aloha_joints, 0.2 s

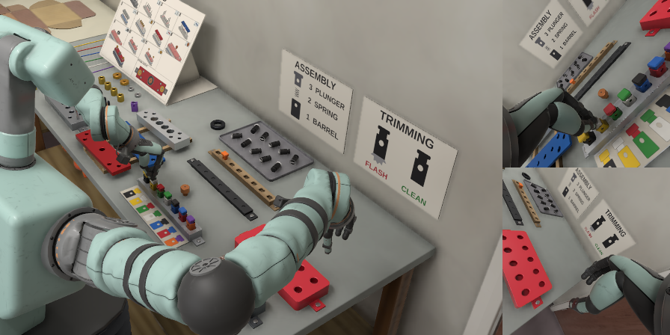R joints 68 125 -56 119 122 -51 22, 453 -426 192, 0 0 -100, 99 17 0, 37, tips 13 14 105, 18 65 105, 3 64 106. L joints 101 63 -91 139 74 -90 125, 436 102 63, 0 0 -100, -98 18 0, 0, tips 11 -34 104, 18 -38 104, 4 -39 105. Torso joints 159. Base. Camera -229 -843 934, 59 55 -60, 69 -72 3
[1.771, 1.098, -1.580, 2.429, 1.284, -1.567, 2.178, 0.00, 0.011, -0.034, 0.104, 0.018, -0.038, 0.104, 0.004, -0.039, 0.105, 1.182, 2.174, -0.973, 2.073, 2.137, -0.888, 0.392, 0.46, 0.013, 0.014, 0.105, 0.018, 0.065, 0.105, 0.003, 0.064, 0.106, 0.159, 0.000, 0.000, 0.000]

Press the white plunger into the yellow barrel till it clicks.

[1.770, 1.158, -1.567, 2.447, 1.289, -1.536, 2.129, 0.00, 0.013, -0.039, 0.102, 0.018, -0.039, 0.104, 0.004, -0.040, 0.104, 1.184, 2.180, -0.974, 2.078, 2.138, -0.886, 0.391, 0.47, 0.013, 0.014, 0.105, 0.018, 0.065, 0.106, 0.003, 0.064, 0.106, 0.159, 0.000, 0.000, 0.000]
